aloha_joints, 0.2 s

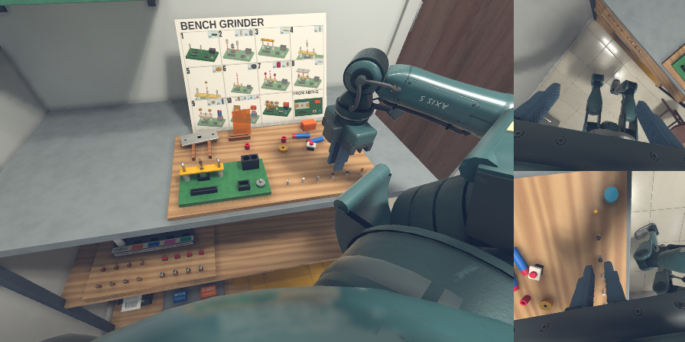R joints 121 108 -118 126 -96 98 -48, 272 -444 67, 0 0 -100, -93 38 0, 16. L joints 147 40 -114 101 133 -98 55, 376 179 340, 0 0 -100, 0 -100 0, 110. Torso joints 333. Base. Head -40 46. Camera 91 -52 442, 53 -45 -72, -65 -76 0
[2.559, 0.692, -1.987, 1.759, 2.330, -1.710, 0.959, 1.00, 2.119, 1.888, -2.052, 2.208, -1.673, 1.703, -0.831, 0.14, 0.333, 0.000, 0.000, 0.000, -0.702, 0.800]

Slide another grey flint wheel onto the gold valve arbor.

[2.559, 0.692, -1.987, 1.759, 2.329, -1.709, 0.960, 1.00, 2.090, 1.912, -2.069, 2.201, -1.708, 1.669, -0.860, 0.14, 0.333, 0.000, 0.000, 0.000, -0.702, 0.800]
